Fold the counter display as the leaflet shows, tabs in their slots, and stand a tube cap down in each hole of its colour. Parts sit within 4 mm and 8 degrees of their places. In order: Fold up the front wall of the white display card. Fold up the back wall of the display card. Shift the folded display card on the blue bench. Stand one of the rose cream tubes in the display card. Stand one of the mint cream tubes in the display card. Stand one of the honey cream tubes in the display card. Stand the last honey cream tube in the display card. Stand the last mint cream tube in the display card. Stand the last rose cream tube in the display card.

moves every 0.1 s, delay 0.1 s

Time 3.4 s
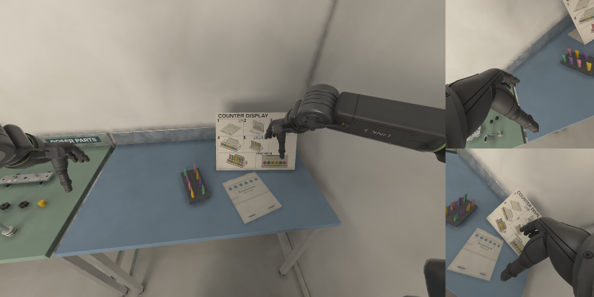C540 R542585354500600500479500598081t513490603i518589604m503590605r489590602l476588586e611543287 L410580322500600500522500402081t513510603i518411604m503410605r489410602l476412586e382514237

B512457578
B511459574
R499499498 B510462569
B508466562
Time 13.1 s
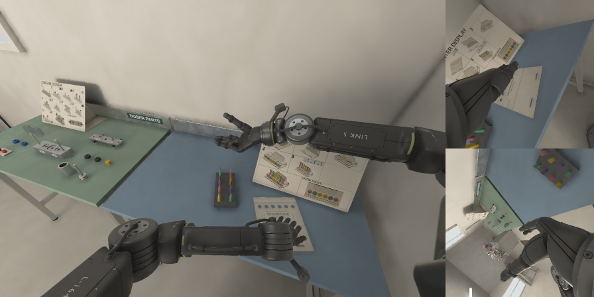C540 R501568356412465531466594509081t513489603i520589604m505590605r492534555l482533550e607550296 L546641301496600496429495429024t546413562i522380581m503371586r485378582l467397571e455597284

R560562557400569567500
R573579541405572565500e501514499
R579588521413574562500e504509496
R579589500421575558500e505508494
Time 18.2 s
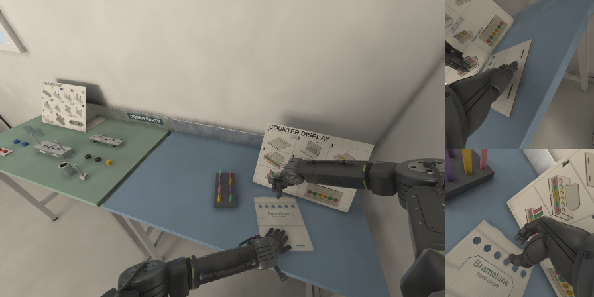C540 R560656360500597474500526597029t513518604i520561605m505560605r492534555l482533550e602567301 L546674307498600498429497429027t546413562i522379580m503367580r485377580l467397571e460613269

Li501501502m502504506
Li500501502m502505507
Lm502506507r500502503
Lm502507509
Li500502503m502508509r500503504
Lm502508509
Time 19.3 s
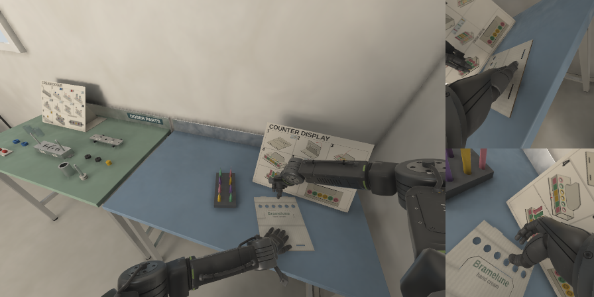C540 R560657360500597474500526597029t513518604i520561605m505560605r492534555l482533550e601568300 L546674308499600499429498429026t546413562i523379581m503369582r485378582l467397571e460613269

Li500502502m502513513
Li500501501m502512513r500502502
R500505502499500500500 L497505498m502511511
R502515508496500500500 L497506498m502511511
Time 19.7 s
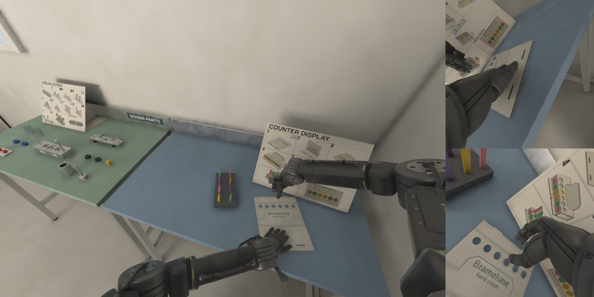C540 R560657360500597474500526597029t513518604i520561605m505560605r492534555l482533550e601567300 L546674308499600499429499429025t546413562i523380581m503369583r485379582l467397571e460613269

R502524511494500500500 L497507498m502512512
R501528510493500500500 Lr500502502
R501525504493500500500 Li500500501
R500518498493500500500
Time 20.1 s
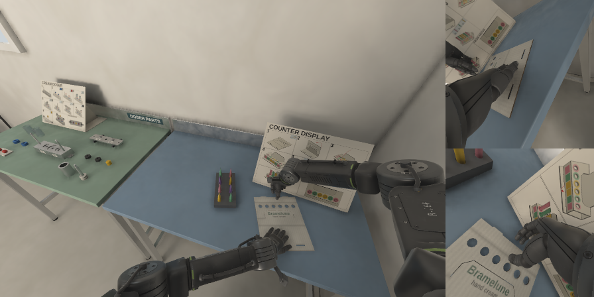C540 R561664363500595467500533595029t513518604i520561605m505560605r492534555l482533550e596571304 L546674308499600499429499429026t546413562i523380581m503369582r485378581l467397571e460613269

R500510493491500500500 Li500501502m502512513
R500504490490500499500 Li500502502
R499501490490500500500 Lm502513514
Lm502515515r500503503
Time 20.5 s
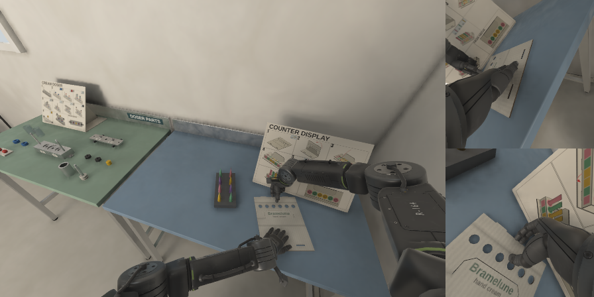C540 R561667362500591459500541591030t513518604i520561605m505562605r492534555l482533550e593574306 L546675308499600500429499429026t546413562i523379581m504368582r485378581l467397571e460613269

R500500494493500500500 Lm502516516
R501498496488500499500 Li499502502
R500493497484500499500m500496500 Li499502502m501516516r500503503
R500488497483499500500i500497500m500494499 Li499502502m501516516
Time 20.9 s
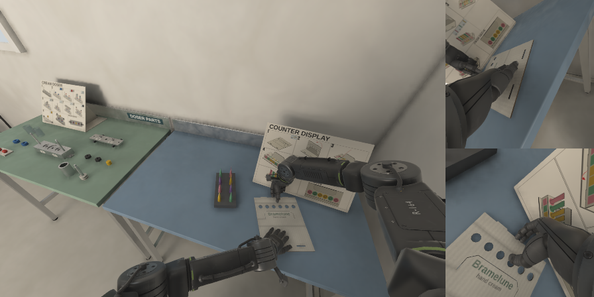C540 R561666361500587450500550587033t513518604i520563605m506565606r492534555l482533550e591574306 L546674308500600500429500429025t546413562i523380582m504369583r486379582l467397571e460613269

R499483495488499500500i500496500m500492499 Li499502502r499503503
R499479492495500500500i500495500m500490498 Lm500515515r499503503
R500478488502500500500i500494500m499489498 Li498502502
R501478485508500500500i500493499m499488497 Lm499516515r498502503
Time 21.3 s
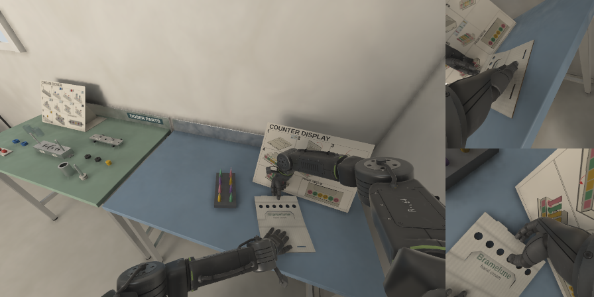C540 R561660360500581441500559581034t513518604i520564606m506567606r492534555l482533550e588574308 L547674307500600500429500430024t546413562i523381583m506370585r486380583l467397571e460614268

R501478482512500500500m499487497 Lm499517515
R501479479514500500500i500493499m499487497e534479479 Li499501502m498517515r498501502
R500480478515500500500m500488497e531481479 L497507499i499500501m497516514r498500500
R500483477515500500500 Lr498501500
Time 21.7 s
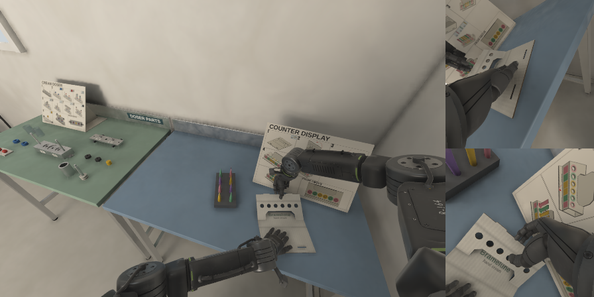C540 R561653357500589454500546589029t513518604i520559605m505561605r492534555l482533550e598567303 L547674307500600500429501430024t546413562i522382584m506371585r486380584l467397571e460614269

R500490487513500500500i499498500m500491498 Li500499499m497517514r498499498
R499497504509500500500m500500501 Lm497517514r499500500
R499511521m500507502 Lm496517514r499500500
R499527530501500500500i500500499m500508502 Li501499499
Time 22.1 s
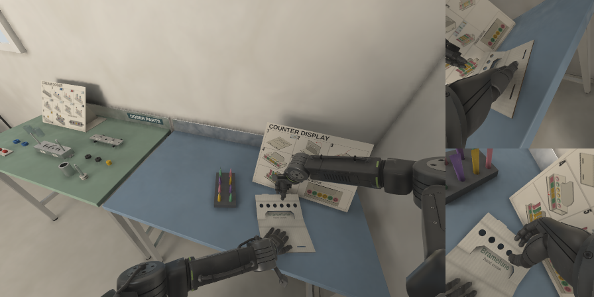C540 R561650355500594467500533594024t513518604i520558605m505553604r492534555l482533550e605564298 L546674308500600500429500430025t546413562i521380582m505371584r484379582l467397571e459614270

R499539528499500500500i500503500 Li501499499m497518515r500499500
R499543519 Li501499499m497517515
R499534505499500500500 Lm496517515
R500520491i500501500 Lr501500500
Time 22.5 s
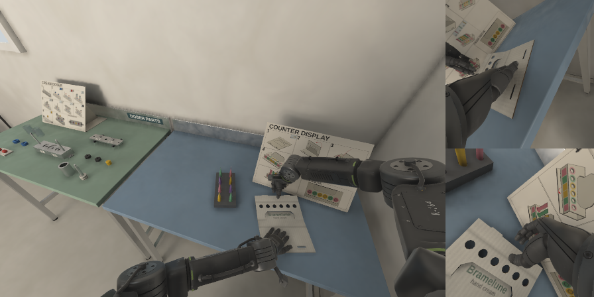C540 R561662363500594466500534594029t513519604i520560605m505560605r492534555l482533550e597570304 L547674308500600500429500430025t546413562i522379581m505371584r484378582l467397571e460613269

R500503483 Lm495517515
R500488480e515489491 Lr501501500
R500476480501500500500e520482488 Lr501500500
R500466479502500500500e524479484 Lm495517516
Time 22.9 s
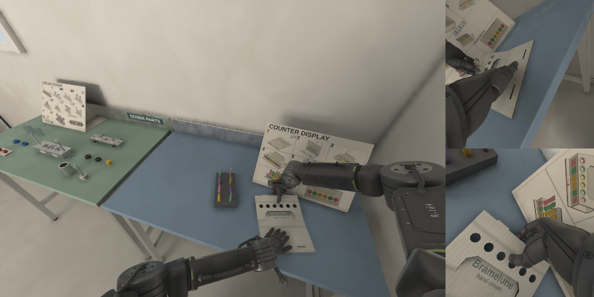C540 R561663359500594466500534594029t513518604i520561605m505560605r492534555l482533550e598571303 L547674308500600500429500430025t546413562i522379581m505371584r485379582l467397571e460614269

R499463474503500500500e527479480
R500463469504500500500 Lm495519517
R500469468505500500500
R500476471505500500500
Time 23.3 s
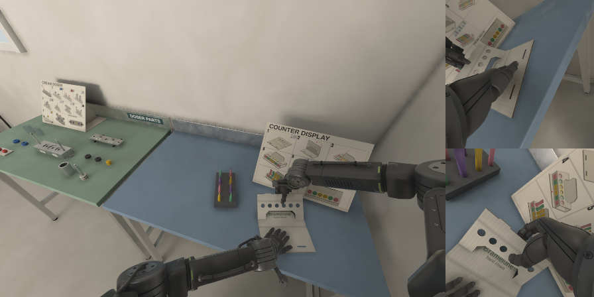C540 R561651350500595470500530595030t513518604i520561605m505561605r492534555l482533550e606564297 L547674308500600500429500430026t546413562i522379581m504370584r485378582l467397571e460613269

R499484478 Lm495520517
R499491486502500500500 Lm495520517
R499495492
Ri501499500 Lm495520517
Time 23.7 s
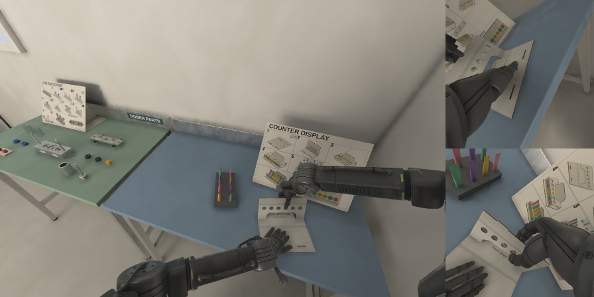C540 R561646344500597474500526597030t513518604i520561605m505561605r492534555l482533550e612562291 L546674308500600500429500430025t546413562i522379581m504370585r485378582l467397571e459613270

hold
Lm495521517
Ri500499500
hold
Lm495521517
R500502499i499499500
R500504499
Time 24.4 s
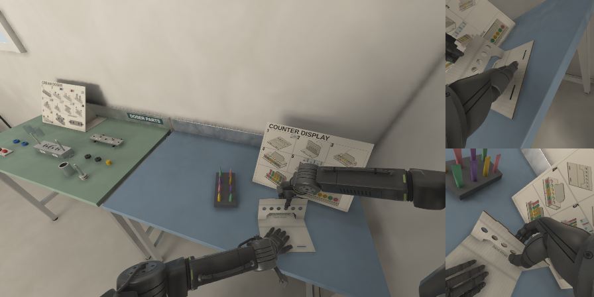C540 R561645343500597474500526597030t513518604i521561605m505561605r492534555l482533550e613562290 L547674308500600500428500430025t546413562i522379581m504371585r485378582l467397571e459613270

hold
hold
hold
R499500499
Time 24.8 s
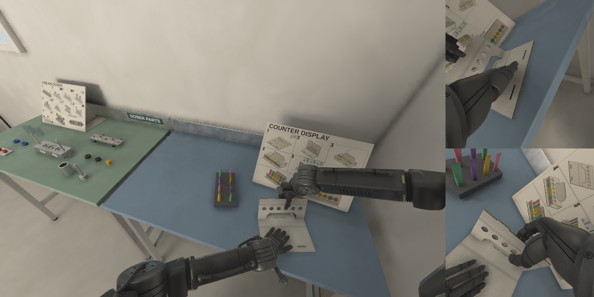C540 R561646343500597474500526597030t513518604i520561605m505561605r492534555l482533550e612562290 L547674308500600500428500430025t546413562i522379581m504371585r485378582l467397571e459613270

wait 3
Rt500505500i498500500m498494500
Rt502519499m498488498
Rt503525495i498496500m498485494
Rt504525493i500492500m500485493
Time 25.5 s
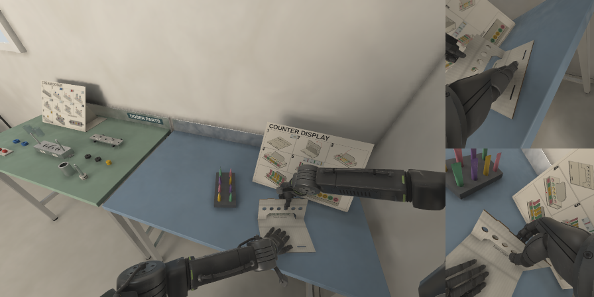C540 R561646343500597474500526597023t513523604i518561605m504557605r492534555l482533550e612562290 L547674308500600500428500430025t546413562i522379581m504371585r485378582l467397571e459613270

Ri500484495m501486492
Rt503517492i500484495m501486492
Rt504524486i499485493m501486491
Rt504529481i499485493
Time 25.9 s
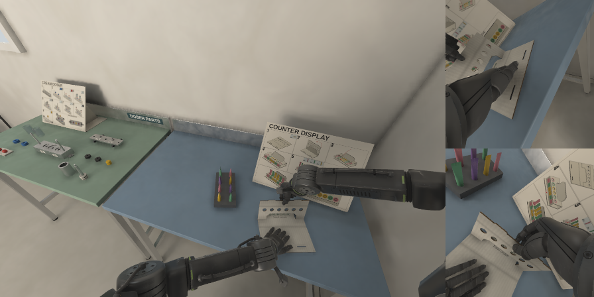C540 R561646343500597474500526597000t515538602i518549603m502549602r492534555l482533550e612562290 L547674308500600500428500430025t546413562i522379581m504371585r485378582l467397571e459613270

Rt504531478 Lm495521517
Rt504531477
Ri498485492m500486491
hold
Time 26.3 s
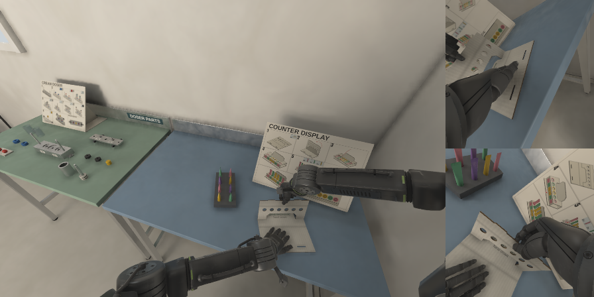C540 R561647343500597474500526597000t516540602i520549603m504549602r492534555l482533550e612562290 L546674308500600500428500430025t546413562i522379581m503371585r485378582l467397571e459613270

hold
hold
hold
R500495491506500500500 Lm499521517
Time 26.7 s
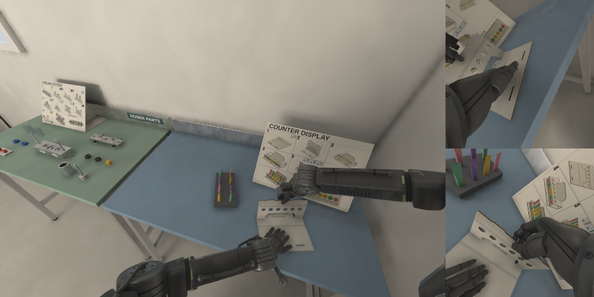C540 R561646343500597474500526597000t519539602i525549603m508550602r492534555l482533550e612562290 L546674308500600500429500430025t546413562i522379581m500371585r485378582l467397571e459613269

R499491483513499500500
R499488475518499501500 Lm500521517
R498486471519499501500
R498487470516499501500 Lm501521517
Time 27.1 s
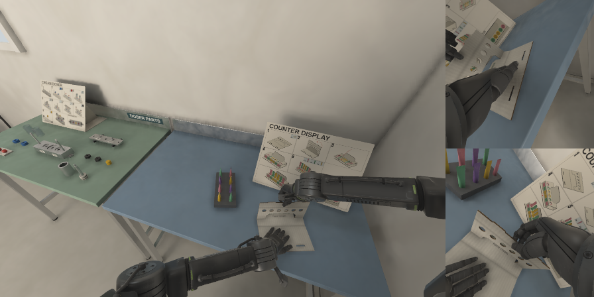C540 R561645339501599485500515599000t519539602i525549603m508550602r492534555l482533550e616562285 L547673308500600500429500430025t546413562i522379581m501371585r485378582l467397571e459613269

R498488471514499501500
R498490473512499501500 Lm502520517
R499492475510500501500
R499494482507500501500 Lm502520517
